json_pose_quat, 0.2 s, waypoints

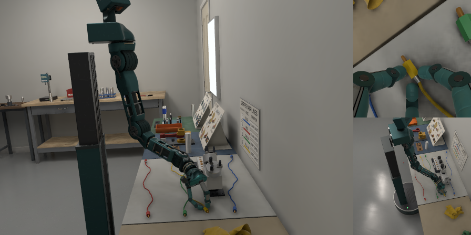R 381 -362 20, 23 -53 -82, -32 75 -57, 20, tips 0 -18 153, 16 9 152, -16 9 152. Base. Camera 158 -1512 646, 10 97 -20, 99 -12 -6
{"arm": {"position": [0.381, -0.362, 0.020], "rotation": [0.060, -0.191, 0.934, -0.295], "gripper": 0.020, "thumb": [0.000, -0.018, 0.153], "index": [0.016, 0.009, 0.152], "middle": [-0.016, 0.009, 0.152]}, "base": [0.000, 0.000, 0.000]}

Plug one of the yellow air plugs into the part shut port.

{"arm": {"position": [0.381, -0.362, 0.017], "rotation": [0.060, -0.191, 0.935, -0.294], "gripper": 0.021, "index": [0.017, 0.009, 0.153], "middle": [-0.016, 0.010, 0.153]}}
